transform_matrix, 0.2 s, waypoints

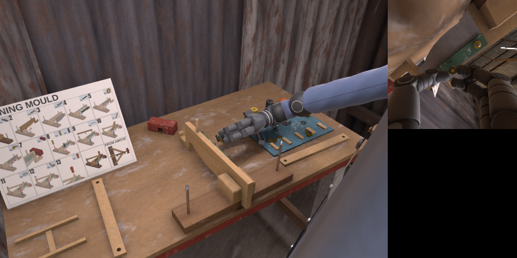R 730 -314 918, 7 100 -2, -74 6 67, 5, tips 0 -16 159, 15 16 161, -15 7 159. Base. Camera 58 247 1593, 67 -45 -59, -58 -82 -3
matrix: -0.666 -0.743 0.068 0.730 0.032 0.063 0.998 -0.314 -0.745 0.667 -0.018 0.918; gripper: 0.005; thumb: 0.000 -0.016 0.159; index: 0.015 0.016 0.161; middle: -0.015 0.007 0.159
base: 0.000 0.000 0.000

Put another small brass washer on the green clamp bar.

matrix: -0.645 -0.760 0.077 0.731 0.048 0.059 0.997 -0.305 -0.762 0.647 -0.001 0.917; gripper: 0.000; thumb: 0.000 -0.013 0.157; index: 0.015 0.011 0.159; middle: -0.015 0.008 0.159
